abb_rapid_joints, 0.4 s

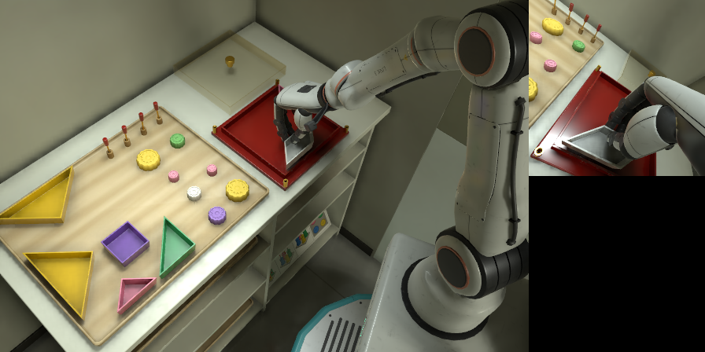R joints 43 19 126 86 14 -110, 494 -318 65, -1 1 -100, 92 -39 -1, 0, tips 21 57 176, 34 74 177, 9 76 177, -14 60 79, -31 59 72. Torso joints 530. Base. Camera 277 496 1044, 19 -55 -81, -92 -38 4
MoveAbsJ [43.3,19.0,126.2,86.2,13.9,-109.7], vmax, fine, tool0;
g_MoveTo 0.0;
Set_thumb [20.9,56.6,175.7];
Set_index [34.2,73.9,177.5];
Set_middle [8.9,75.6,177.4];
Set_ring [-13.9,60.3,79.4];
Set_little [-31.2,59.4,71.9];
Set_torso [530.3];
Set_base [0.0,0.0,0.0];

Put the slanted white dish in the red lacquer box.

MoveAbsJ [43.0,22.0,126.3,100.7,13.8,-124.1], vmax, fine, tool0;
Set_thumb [25.0,84.0,164.1];
Set_index [30.0,60.3,171.7];
Set_middle [7.7,62.5,170.9];
Set_ring [-14.0,60.6,79.2];
Set_little [-30.7,59.4,71.8];
